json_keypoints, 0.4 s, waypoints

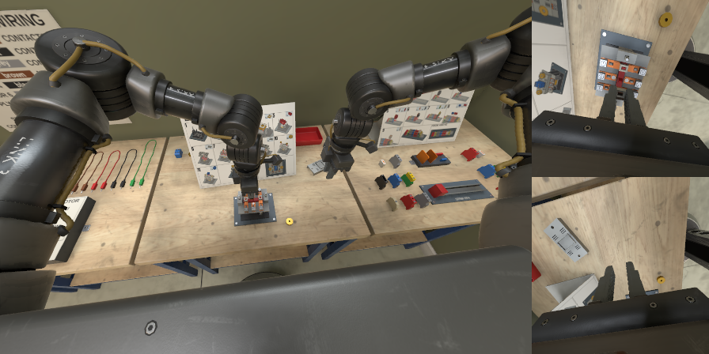R 460 -270 152, 0 0 -100, -100 1 0, 20. L 423 4 137, 0 1 -100, -100 1 0, 14. Base. Head -7 55. Camera 122 -10 647, 57 -7 -82, -12 -99 0
{"right": {"points": [460.8, -270.0, 271.8, 480.5, -270.2, 151.7, 440.2, -269.9, 151.8]}, "left": {"points": [423.3, 3.0, 256.5, 405.7, 4.2, 136.6, 440.1, 3.9, 136.4]}, "base": [0.0, 0.0, 0.000], "head": [-0.121, 0.959]}

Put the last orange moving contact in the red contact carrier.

{"right": {"points": [460.8, -269.1, 272.0, 480.5, -269.3, 151.9, 440.2, -269.1, 152.0]}, "left": {"points": [423.2, 0.1, 240.8, 408.0, 0.8, 120.8, 438.3, 0.5, 120.8]}, "head": [-0.120, 0.958]}
